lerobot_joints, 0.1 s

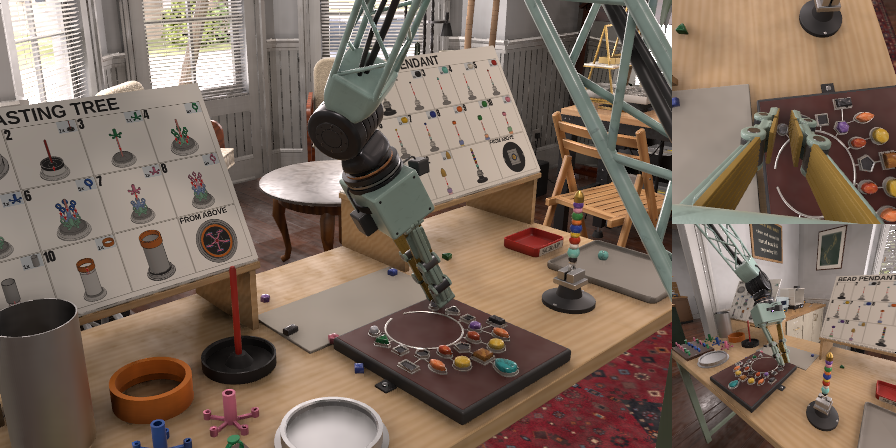R joints 15 37 105 -41 47 121, 716 -352 56, -13 -46 -88, -96 26 0, 17. Torso joints 33. Base. Camera 7 457 559, 72 -60 -34, -65 -76 -2
{"j1.pos": 15.1, "j2.pos": 37.0, "j3.pos": 104.5, "j4.pos": -41.0, "j5.pos": 46.7, "j6.pos": 121.1, "grip.pos": 10, "t1.pos": 33.3, "forward.pos": 0.0, "left.pos": 0.0, "turn_left.pos": 0.0}

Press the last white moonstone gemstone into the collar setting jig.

{"j1.pos": 15.1, "j2.pos": 36.6, "j3.pos": 104.4, "j4.pos": -40.7, "j5.pos": 47.0, "j6.pos": 120.7, "grip.pos": 10, "t1.pos": 33.4, "forward.pos": 0.0, "left.pos": 0.1, "turn_left.pos": 0.0}
